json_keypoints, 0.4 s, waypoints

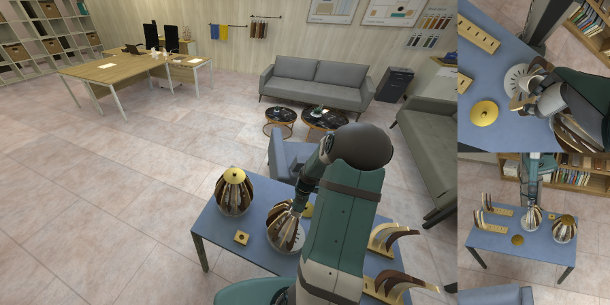R 468 -199 1081, 47 -37 -80, -63 49 -60, 4, tips 15 30 124, 16 60 126, 6 40 64. Base. Camera 24 168 1820, 75 -4 -66, -6 -100 0
{"arm": {"points": [410.7, -154.0, 1176.2, 475.3, -204.8, 1087.9, 460.0, -192.7, 1073.1], "thumb": [15.3, 30.3, 124.1], "index": [15.5, 59.6, 125.8], "middle": [5.8, 40.0, 63.6]}, "base": [0.0, 0.0, 0.000]}

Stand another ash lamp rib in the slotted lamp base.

{"arm": {"points": [416.3, -159.4, 1170.1, 479.7, -208.9, 1080.4, 467.1, -199.1, 1068.3], "thumb": [16.4, 43.5, 120.3], "index": [17.3, 46.4, 121.4], "middle": [5.8, 39.9, 63.6]}}
